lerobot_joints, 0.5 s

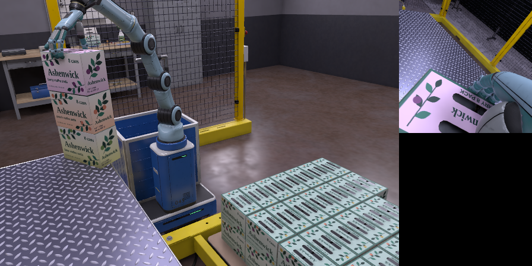R joints 58 18 -2 43 3 84 7, 631 -539 1320, 9 7 -99, 47 -88 -2, 111, tips 3 6 148, 28 135 141, 4 136 143, -18 136 138, -35 144 105. Camera 2004 -750 1485, -81 44 -38, 49 87 -4
{"j1.pos": 57.8, "j2.pos": 18.4, "j3.pos": -1.6, "j4.pos": 42.7, "j5.pos": 2.6, "j6.pos": 84.5, "j7.pos": 7.2, "grip.pos": 98, "thumb_x.pos": 3.1, "thumb_y.pos": 6.0, "thumb_z.pos": 147.8, "index_x.pos": 27.7, "index_y.pos": 134.9, "index_z.pos": 141.3, "middle_x.pos": 3.6, "middle_y.pos": 135.6, "middle_z.pos": 143.0, "ring_x.pos": -17.6, "ring_y.pos": 135.5, "ring_z.pos": 137.8, "little_x.pos": -35.0, "little_y.pos": 144.0, "little_z.pos": 105.0}

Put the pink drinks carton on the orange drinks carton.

{"j1.pos": 57.7, "j2.pos": 19.6, "j3.pos": -2.5, "j4.pos": 40.6, "j5.pos": 2.1, "j6.pos": 85.7, "j7.pos": 7.2, "grip.pos": 85, "thumb_x.pos": 23.6, "thumb_y.pos": 43.1, "thumb_z.pos": 147.4, "index_x.pos": 26.4, "index_y.pos": 123.6, "index_z.pos": 145.0, "middle_x.pos": 4.2, "middle_y.pos": 123.6, "middle_z.pos": 145.1, "ring_x.pos": -16.5, "ring_y.pos": 119.4, "ring_z.pos": 141.8, "little_x.pos": -35.1, "little_y.pos": 145.6, "little_z.pos": 103.8}
